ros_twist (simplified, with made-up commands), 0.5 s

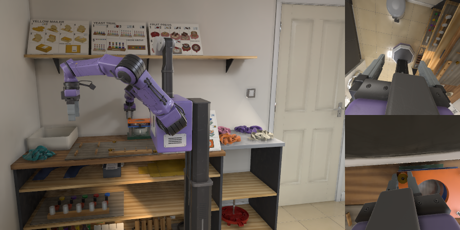R 232 -890 1013, 4 -34 -94, -99 -10 0, 28. L 499 97 1207, 0 0 -100, 0 -100 0, 94. Base. Camera 273 1319 1417, -18 -97 -17, -98 18 0

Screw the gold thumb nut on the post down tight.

right_twist: {linear: {x: 0.000, y: 0.001, z: 0.000}, angular: {x: -0.01, y: 0.00, z: -0.14}}
right_gripper: {position: 0.016}
left_twist: {linear: {x: 0.000, y: 0.000, z: 0.000}, angular: {x: 0.00, y: 0.00, z: 0.00}}
left_gripper: {position: 0.094}
cmd_vel: {linear: {x: 0.000, y: 0.000}, angular: {z: 0.000}}
